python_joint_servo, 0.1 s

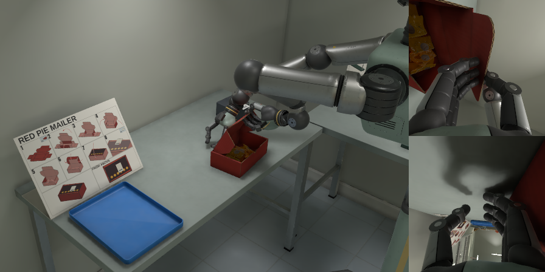R joints 74 6 -122 37 -16 32 -29, 720 16 36, 19 61 -77, -98 12 -15, 24, tips 0 -22 145, 23 20 146, 0 20 146, -23 20 147. L joints 92 15 -124 122 -59 -86 4, 553 21 224, 92 -20 -34, 35 0 94, 0, tips 0 15 143, 23 -4 145, 0 -2 145, -23 0 145. Torso joints 817. Base. Camera -133 1375 1051, 47 -71 -52, -83 -56 2
right.servo_j([1.287, 0.099, -2.123, 0.643, -0.288, 0.552, -0.512])
right.gripper.move(0.024)
right.move_thumb(0.000, -0.022, 0.145)
right.move_index(0.023, 0.020, 0.146)
right.move_middle(0.000, 0.020, 0.146)
right.move_ring(-0.023, 0.020, 0.147)
left.servo_j([1.601, 0.258, -2.168, 2.123, -1.026, -1.496, 0.064])
left.gripper.move(0.000)
left.move_thumb(0.000, 0.015, 0.143)
left.move_index(0.023, -0.004, 0.145)
left.move_middle(0.000, -0.002, 0.145)
left.move_ring(-0.023, 0.000, 0.145)
torso.move(0.817)
base.move(0.000, 0.000, 0.000)

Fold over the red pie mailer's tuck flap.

right.servo_j([1.290, 0.103, -2.121, 0.652, -0.289, 0.549, -0.511])
right.move_index(0.023, 0.021, 0.147)
right.move_ring(-0.023, 0.021, 0.147)
left.servo_j([1.479, 0.216, -2.219, 2.067, -1.029, -1.753, 0.065])
left.move_thumb(0.000, -0.004, 0.134)
left.move_index(0.023, 0.008, 0.139)
left.move_middle(0.000, 0.009, 0.139)
left.move_ring(-0.023, 0.011, 0.139)
torso.move(0.816)
